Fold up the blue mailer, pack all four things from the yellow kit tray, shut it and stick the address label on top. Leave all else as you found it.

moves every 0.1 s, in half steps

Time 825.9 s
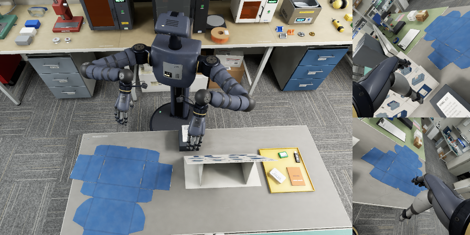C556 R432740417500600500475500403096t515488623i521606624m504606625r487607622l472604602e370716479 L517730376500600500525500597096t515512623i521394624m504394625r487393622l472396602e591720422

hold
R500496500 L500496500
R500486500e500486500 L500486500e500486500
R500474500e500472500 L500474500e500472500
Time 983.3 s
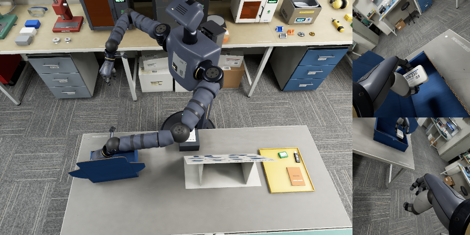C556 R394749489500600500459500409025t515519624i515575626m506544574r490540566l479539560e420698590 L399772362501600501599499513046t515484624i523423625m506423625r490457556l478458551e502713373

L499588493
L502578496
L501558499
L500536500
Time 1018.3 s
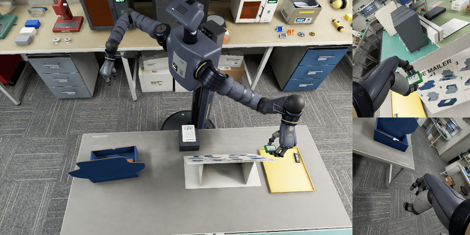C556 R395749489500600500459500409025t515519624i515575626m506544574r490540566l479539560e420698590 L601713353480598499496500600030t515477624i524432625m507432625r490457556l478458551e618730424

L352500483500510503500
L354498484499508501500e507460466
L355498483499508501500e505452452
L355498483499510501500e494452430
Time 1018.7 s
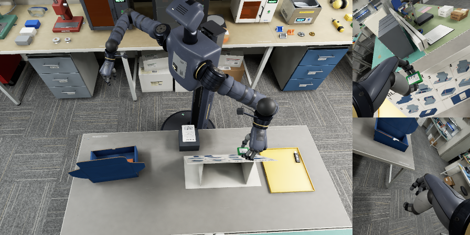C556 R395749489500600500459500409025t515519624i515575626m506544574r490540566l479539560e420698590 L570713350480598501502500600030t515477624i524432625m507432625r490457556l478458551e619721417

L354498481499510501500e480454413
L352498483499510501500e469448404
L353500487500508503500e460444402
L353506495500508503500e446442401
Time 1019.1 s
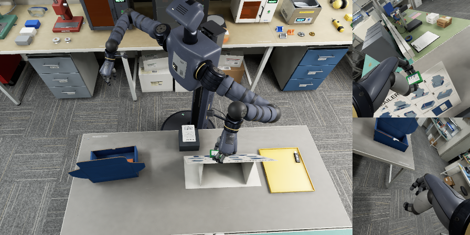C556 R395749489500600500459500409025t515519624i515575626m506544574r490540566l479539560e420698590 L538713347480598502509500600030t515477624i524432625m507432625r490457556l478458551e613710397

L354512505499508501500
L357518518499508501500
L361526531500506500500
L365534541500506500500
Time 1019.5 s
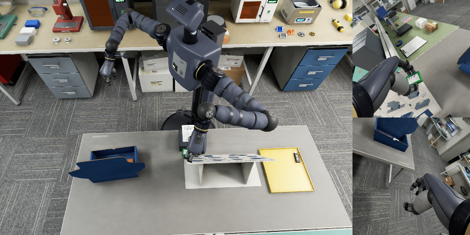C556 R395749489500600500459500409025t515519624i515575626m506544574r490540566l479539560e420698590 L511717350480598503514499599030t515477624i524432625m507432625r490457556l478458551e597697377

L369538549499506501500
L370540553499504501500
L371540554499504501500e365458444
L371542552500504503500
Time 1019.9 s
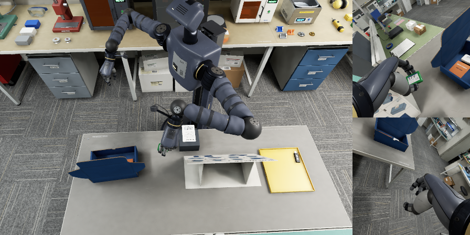C556 R395749489500600500459500409025t515519624i515575626m506544574r490540566l479539560e420698590 L479726362480598504518500598030t515477624i524432625m507432625r490457556l478458551e571687363

L372542549
L375552538500498500500
L378560524500490500500
L385572504500482500500
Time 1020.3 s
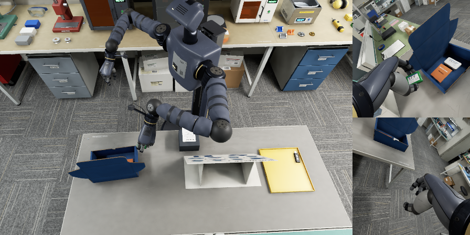C556 R395749489500600500459500409025t515519624i515575626m506544574r490540566l479539560e420698590 L452737370480598503516500599030t515477624i524432625m507432625r490457556l478458551e539686359

L393578489499476501500e377524516
L401582479500472503500
L406584474500470503500
L421588475500474500500
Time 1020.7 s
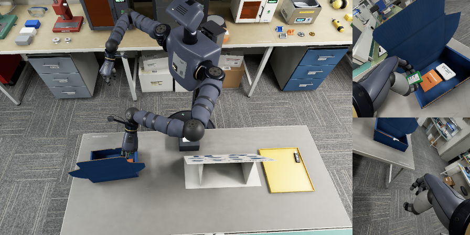C556 R395749489500600500459500409025t515519624i515575626m506544574r490540566l479539560e420698590 L430755368480598500497499600030t515477624i524432625m507432625r490457556l478458551e514693365

L439592480499480501500e427552536
L467592487499488501500e455548527
L490590492e478546517
L500584494e489544512
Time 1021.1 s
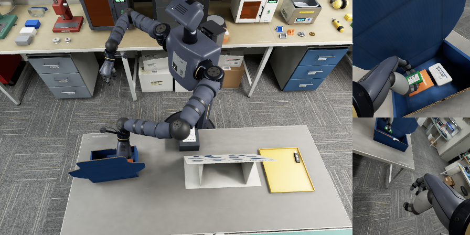C556 R395749489500600500459500409025t515519624i515575626m506544574r490540566l479539560e420698590 L421775365480598498487500599030t515477624i524432625m507432625r490457556l478458551e502704371

L503576494e494542511
L501556499e492526510
L501534499t504472491i498515496m499513495e497518506
L501514499t504470490i498516495m499514494e501508501
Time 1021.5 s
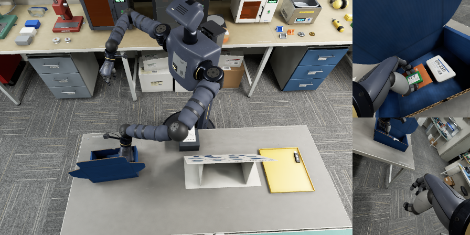C556 R395749489500600500459500409025t515519624i515575626m506544574r490540566l479539560e420698590 L421787365480598497487500599030t515477624i524432625m507432625r490457556l478458551e501710373

Lt503477494i498512497m499511497
Lt503474492i498513496m499512496
Lt503471491i498515496m499513496
Lt502477494i498512497m499511497
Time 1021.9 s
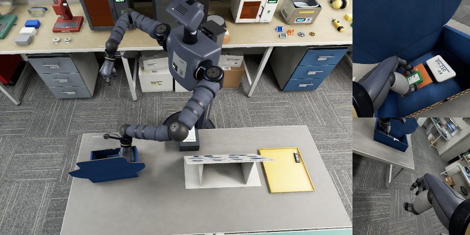C556 R395749489500600500459500409025t515519624i515575626m506544574r490540566l479539560e420698590 L421787365479598497487500599030t516477624i524432626m507432625r490457556l478458551e501710373

L501502499t501492499i499504499m500504499
L501498499t500501500i500499500m500499500
Lt500502500i500498500m500498500
Lt500503500i500496500m500496500
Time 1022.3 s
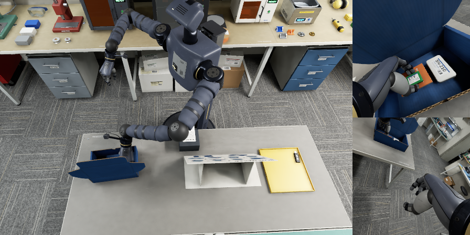C556 R395749489500600500459500409025t515519624i515575626m506544574r490540566l479539560e420698590 L421787365479598497487500599035t516480625i524430626m507431625r490457556l478458551e501710373

L500498500t500503500i500496500m500496500
L500494500t499510499i500488500m500487500r500500503l501502502
L500480500t499513499i500485499m500485500r500501504l500501503
L501464499t499510500i500488500r500502507l501502506
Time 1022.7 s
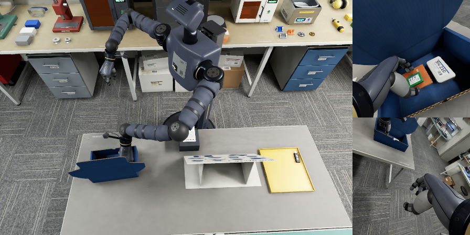C556 R395749489500600500459500409025t515519624i515575626m506544574r490540566l479539560e420698590 L421784365479598497487500599059t515491624i524417625m507417625r490458559l478460554e501709373

L501442499r500501504
L500424500r500499503l500500503
L500416503r500500502l500500502e505454490
L500422500r500500502e506456492
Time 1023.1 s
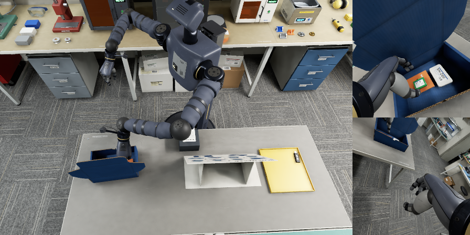C556 R395749489500600500459500409025t515519624i515575626m506544574r490540566l479539560e420698590 L421769365479598497487500599065t515494625i524413626m507414625r490459564l478460558e503702371

L500450500e506472495
Lr500500501l501500501
Lr500501501
hold
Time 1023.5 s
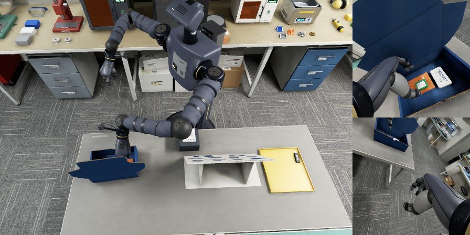C556 R395749489500600500459500409025t515519624i515575626m506544574r490540566l479539560e420698590 L421765365479598497487500599065t515494625i524413626m507414625r490459565l479461559e504699370

L504492502t500497500i500503500m499504501r500501501
L525458507500506497500t500489500i500511500m499512501
L552422513500514497500m500512500
L581408521502522496500t500490500i500511500m500506500e585446463
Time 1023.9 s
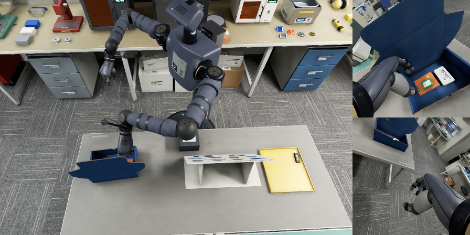C556 R394749489500600500459500409025t515519624i515575626m506544574r490540566l479539560e420698590 L429754367481598499494500600045t515484625i524423626m506425626r490460566l479461559e509694367

L605410527500526494500t500497500m500504500e601446465
L618416523500526492500t500497500m500503500e612454472
L620422513500524492500t500501500m500501500e621464479
L625432495500518492500t500495499i500503499m500503499r500500499
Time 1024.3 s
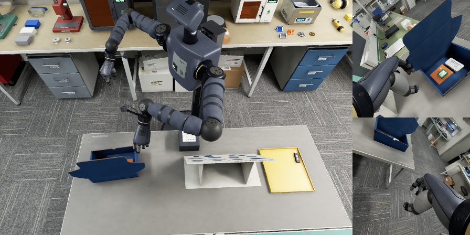C556 R395749489500600500459500409025t515519624i515575626m506544574r490540566l479539560e420698590 L453736370485599501512501599039t515482625i524428626m506427626r490460566l479461559e533684360

L630440480500510492500t500497500i500500499m500501500r501500500
L632450464501502489500i500499500r500500501
L633456453501498489500r500500501
L631460449500498492500
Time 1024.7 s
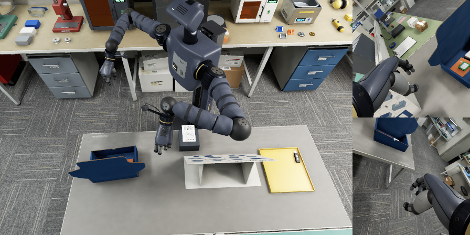C556 R395749489500600500459500409025t515519624i515575626m506544574r490540566l479539560e420698590 L482726362491600501514500599036t515479625i524428626m506428626r490460566l479461559e562685361

L631460449500496492500
L630460450499496490500
L631462451499494490500
L634468460500490492500
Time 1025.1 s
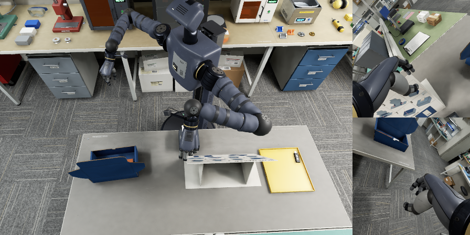C556 R395749489500600500459500409025t515519624i515575626m506544574r490540566l479539560e420698590 L510717351497600501510500599036t515479625i524427626m506428626r490460566l479461559e589692371

L638474467502486490500e580550562
L640480479501480489500
L641488489502476490500e563538567
L643494500503470489500e570510580
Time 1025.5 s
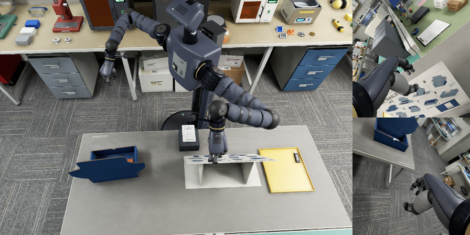C556 R395749489500600500459500409025t515519624i515575626m506544574r490540566l479539560e420698590 L540714347503600502495498600036t515479625i524427626m506428626r490460566l479461559e605702385

L644498507505466488500e573484593
L644500513505466488500e571456608
Re499498499 L644500513505466488500e566434624
L642500511503466489500e553410633
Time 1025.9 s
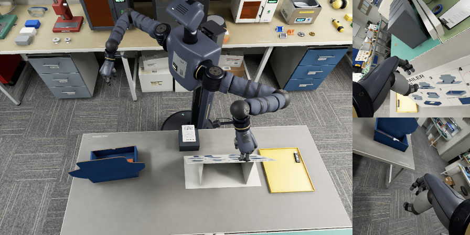C556 R395749489500600500459500409025t515519624i515575626m506544574r490540566l479539560e420698590 L572714349510599508470496595036t515479625i524427626m506428626r490460566l479461559e621695408

L642498511503466489500e534428618
L642498511503466489500e519462593
L644502510503466489500e511486571
L645504509503464489500e507504553
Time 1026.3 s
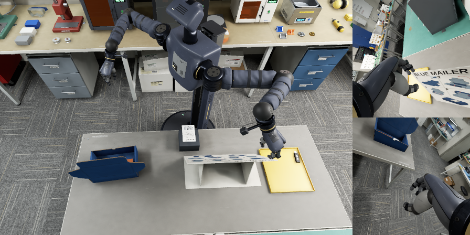C556 R395749489500600500459500409025t515519624i515575626m506544574r490540566l479539560e420698590 L603714352515598514446496584036t515479625i524427626m506428626r490460566l479461559e626685429

L644502510503464489500e505506541
L642504511505466490500e503498533
L642510514506466489500e500490524
L635526518503464489500e500500518
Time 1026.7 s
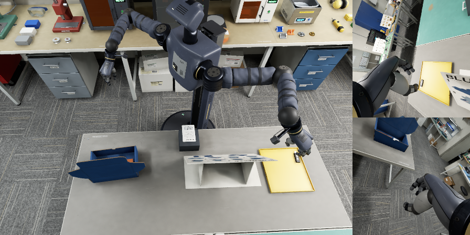C556 R395749489500600500459500409025t515519624i515575626m506544574r490540566l479539560e420698590 L634715355517596522426498567036t515479625i524427626m506428626r490460566l479461559e627684437

L625546525503462492500
L606572531502460493500
L589590536502462496500e504554504
Re501504499 L572594535500466497500e503598503
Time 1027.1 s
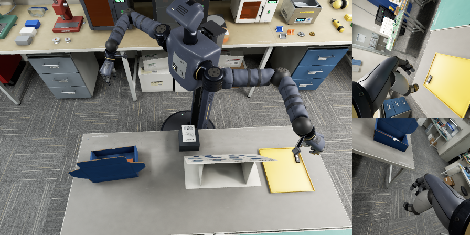C556 R395749489500600500459500409025t515519624i515575626m506544574r490540566l479539560e420699590 L656731362513595528410499544036t515478625i524427626m506428626r490460566l479461559e627690440

L561592531499468499500e493640493
L555590531499470499500e474670477
L552590531500470500500e455672465
L551590529500470500500e443650455
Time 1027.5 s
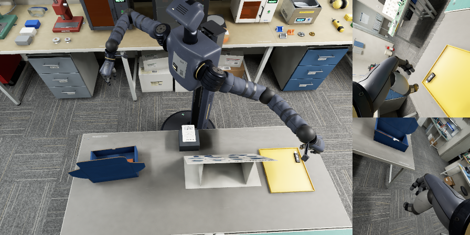C556 R395749489500600500459500409025t515519624i515575626m506544574r490540566l479539560e420698590 L668750369506595530403499522036t515478625i524427626m506428626r490460566l479461559e623722437

L548596529501470499500e436622450
L544602528501472499500e437598452
L530598516500484497500e428590447
L512586505500494497500e423578445
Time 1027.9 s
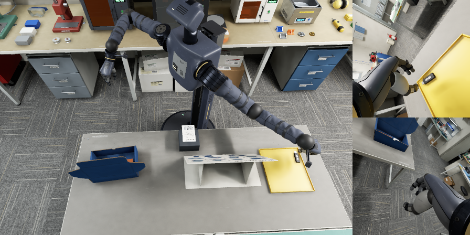C556 R395749489500600500459500409025t515519624i515575626m506544574r490540566l479539560e420699590 L676770375501595531400499507036t515478625i524427626m506428626r490460566l479461559e609745426

L500550497e450546462
L496516496
hold
hold
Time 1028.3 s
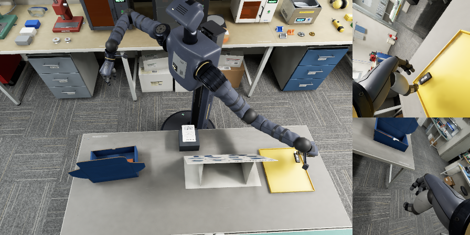C556 R395749489500600500459500409025t515519624i515575626m506544574r490540566l479539560e420699590 L676774374502595531400500507036t515478625i524427626m506428626r490460566l479461559e603751422

hold
hold
hold
L499500499
hold
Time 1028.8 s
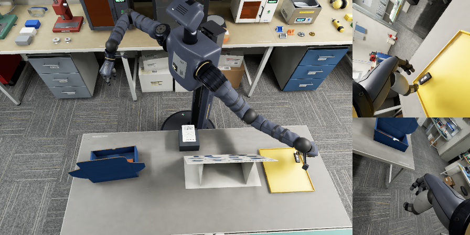C556 R395749489500600500459500409025t515519624i515575626m506544574r490540566l479539560e420699590 L676775374502595531400500507036t515478625i524427626m506428626r490460566l479461559e603751422

hold
L500504500e495504494
L497526503e460526471
L495552507e432542451
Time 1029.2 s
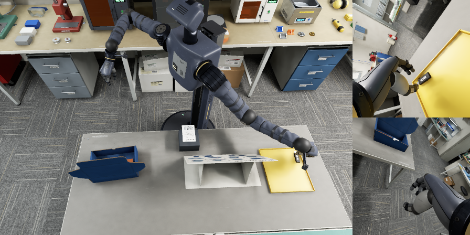C556 R395749489500600500459500409025t515519624i515575626m506544574r490540566l479539560e420699590 L676777374502595531400500507036t515478625i524427626m506428626r490460566l479461559e599753419

L494562505e436536456
L497556503e456520469
L500538503e474510483
L501524501e486506491
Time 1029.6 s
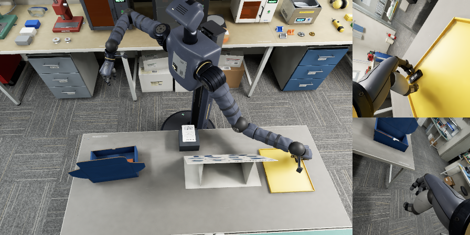C556 R395749489500600500459500409025t515519624i515575626m506544574r490540566l479539560e420698590 L675788375502595531400500507036t515478625i524427626m506428626r490460566l479461559e589758412

L500512500
hold
Lm500499500
hold
Lt500495500i500504500m500505500
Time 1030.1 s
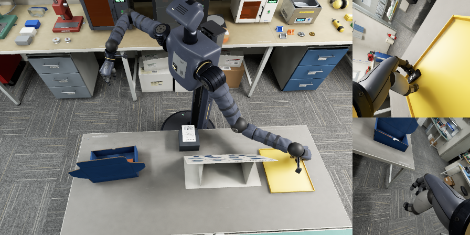C556 R395749489500600500459500409025t515519624i515575626m506544574r490540566l479539560e420699590 L675789375502595531400500507035t515478625i524429625m506428626r490460566l479461559e588759412

L500504500t500494500i500505500
L500506500t500494500i500505500m500506500
Lt500494500i500505500m500506500
L499508501t500495500i500506500m500506500
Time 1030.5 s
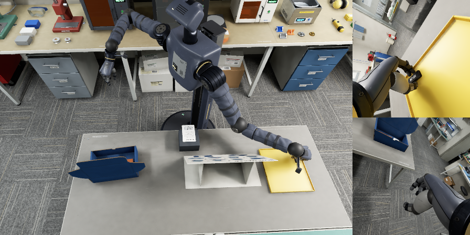C556 R395749489500600500459500409025t515519624i515575626m506544574r490540566l479539560e420699590 L675789375503595531400501507023t515472625i523432626m506434626r490460566l479461559e588759412

Lt500495500i500506500m500506500
Lt500499500i500506500m500501500
Li500507499m500500499
L499506501t501487496i500506498m500507497r500500499l500500499
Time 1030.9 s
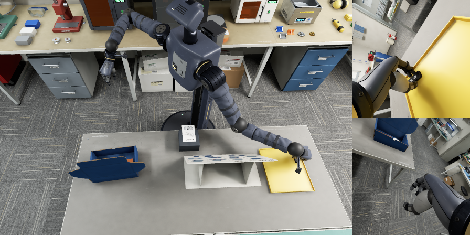C556 R395749489500600500459500409025t515519624i515575626m506544574r490540566l479539560e420699590 L675789375503595530400501507019t515471625i524436626m506437626r490460566l479461559e588759412

L499496501t502475491i499511496m499513495r500500497l500500497
L499480501t504466485i498515494m499516493
L500458500t504468486r500500497
L500442500t503476492i498513496m500511495r500500497l501499498
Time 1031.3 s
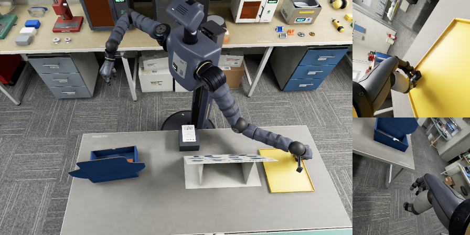C556 R395749489500600500459500409025t515519624i515575626m506544574r490540566l479539560e420699590 L675785375502595531400500507014t515467624i524436626m506439626r490460563l479461557e589758412

L500432500t503479493r500500497l501499498e525482504
L500432500r500500497l501499498e529480506
L500458500r500500497l500500498
L500486500
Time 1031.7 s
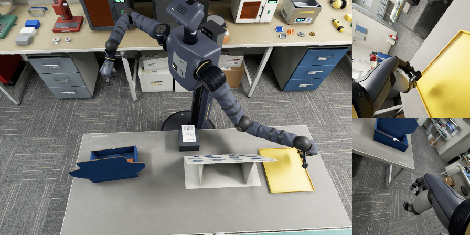C556 R395749489500600500459500409025t515519624i515575626m506544574r490540566l479539560e420698590 L675772375502595531400500507015t515467624i525437626m507439626r490460560l479459554e593755412

Lr500499497l500500498
hold
hold
Lt504478492r500499499l500499499
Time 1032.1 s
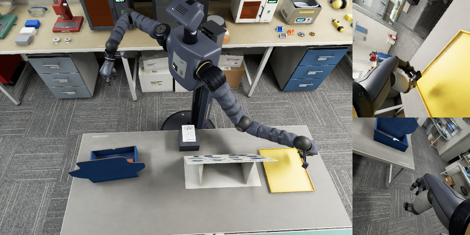C556 R395749489500600500459500409025t515519624i515575626m506544574r490540566l479539560e420698590 L675772375502595531400500507015t515467624i525437626m507439626r490459557l479459552e593755412

L501498501
hold
L501500501t504479492i497513495r499499499
hold
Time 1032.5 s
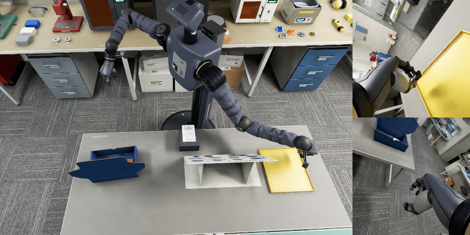C556 R395749489500600500459500409025t515519624i515575626m506544574r490540566l479539560e420698590 L675772375502595531400500507015t515467624i524437626m507439626r490458556l478459551e593755412

hold
hold
L480448483494532505500
L459396467487564512500
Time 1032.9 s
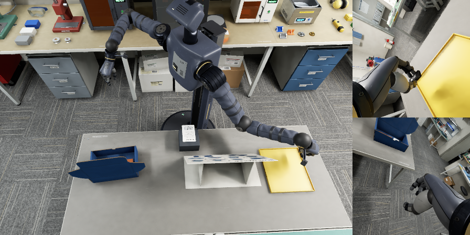C556 R395749489500600500459500409025t515519624i515575626m506544574r490540566l479539560e420698590 L674769374503596529401498515015t515467624i524436626m507439626r490458556l478458551e594755412

L448370461484578512500t505477492i497514495m499513494r500499499
L448372461485580513500t505475490i497515495m499514493
L451374461484580515500t505472488i497517494m498515492
L452376459484578515500t505470488m498516492r500499500
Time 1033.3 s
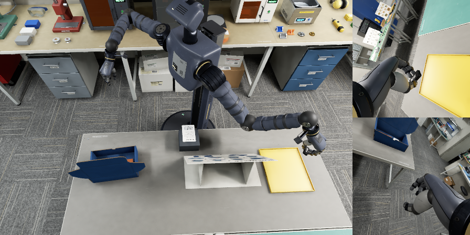C556 R395749489500600500459500409025t515519624i515575626m506544574r490540566l479539560e420698590 L662739364506599513431495572015t516467624i523436626m506439625r490457556l478458551e599748409

L448386463485572513500e540434469
L442398466487566512500i498518493m500515492e555434507
L424412469490562509500e564444550
L399428472491558508500e555456561
